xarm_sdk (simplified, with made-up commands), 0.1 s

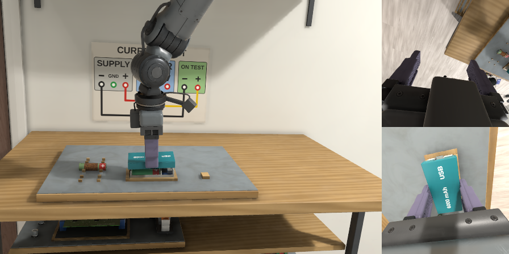R 260 -461 874, 11 -8 -99, -96 27 -12, 53. L 390 -34 1080, 0 0 -100, 0 -100 0, 94. Base. Camera -493 -211 1145, 88 -41 -24, -41 -91 6
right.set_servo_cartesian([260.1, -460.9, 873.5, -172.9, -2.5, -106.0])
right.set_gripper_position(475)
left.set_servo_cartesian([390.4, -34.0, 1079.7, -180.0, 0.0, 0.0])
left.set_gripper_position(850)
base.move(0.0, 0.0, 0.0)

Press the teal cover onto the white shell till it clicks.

right.set_servo_cartesian([260.4, -460.8, 873.2, -172.9, -2.5, -106.0])
right.set_gripper_position(385)
left.set_servo_cartesian([390.5, -34.0, 1079.7, -180.0, 0.0, 0.0])
base.move(-0.1, 0.1, 0.0)
